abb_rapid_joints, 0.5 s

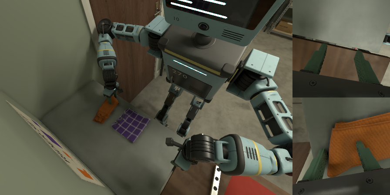R joints 106 82 -110 126 -114 63 -51, 366 -378 817, 13 3 -99, 97 21 13, 56. L joints 109 43 -83 107 -86 84 -26, 481 156 969, 0 -21 -98, -100 -1 1, 53. Torso joints 430. Base. Camera 694 130 1617, -48 -34 -81, -59 81 2
T_ROB_R: MoveAbsJ [105.7,81.5,-109.6,126.4,-113.6,62.7,-51.3], vmax, fine, tool0;
T_ROB_R: g_MoveTo 56.0;
T_ROB_L: MoveAbsJ [109.5,43.3,-82.8,107.0,-86.5,84.4,-26.1], vmax, fine, tool0;
T_ROB_L: g_MoveTo 53.3;
Set_torso [430.3];
Set_base [0.0,0.0,0.0];

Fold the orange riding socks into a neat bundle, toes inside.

T_ROB_R: MoveAbsJ [104.4,79.9,-109.3,124.8,-117.2,58.8,-49.5], vmax, fine, tool0;
T_ROB_R: g_MoveTo 14.2;
T_ROB_L: MoveAbsJ [109.5,43.1,-82.8,106.7,-86.5,84.5,-26.2], vmax, fine, tool0;
Set_base [0.1,0.1,0.0];
